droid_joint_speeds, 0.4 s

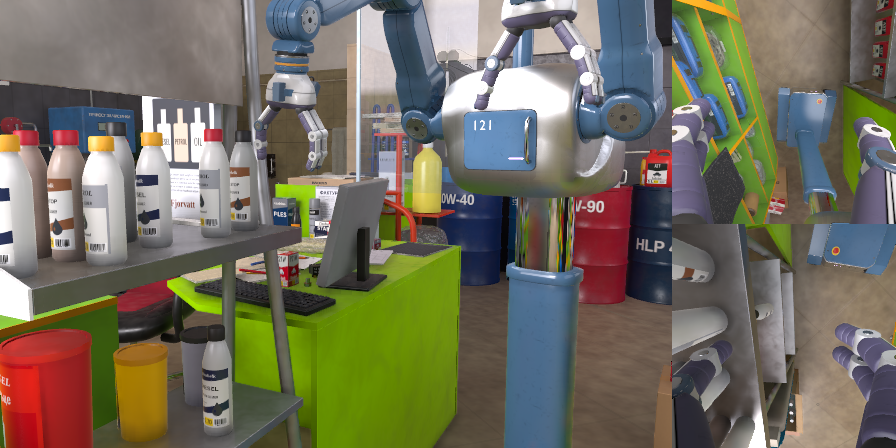R joints 150 -7 85 -4 -70 -98, 560 -221 559, -10 -18 -98, -23 96 -15, 95, tips 0 -58 146, 12 54 147, -12 54 147. L joints 161 0 86 0 -73 90, 548 225 641, 0 0 -100, 0 -100 0, 126, tips 0 75 145, 12 -74 147, -12 -74 147. Torso joints 787. Camera 1292 535 572, -75 -65 -13, -66 75 0

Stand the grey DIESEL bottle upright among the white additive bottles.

[-0.53, -0.28, -0.17, -0.28, 0.12, -0.19, 0.30, 0.000, 0.001, 0.000, 0.000, -0.006, 0.000, 0.000, -0.006, 0.000, -0.01, 0.00, -0.01, 0.00, 0.00, 0.00, 0.00, 0.000, 0.000, 0.000, 0.000, 0.000, 0.000, 0.000, 0.000, 0.000, 0.000]
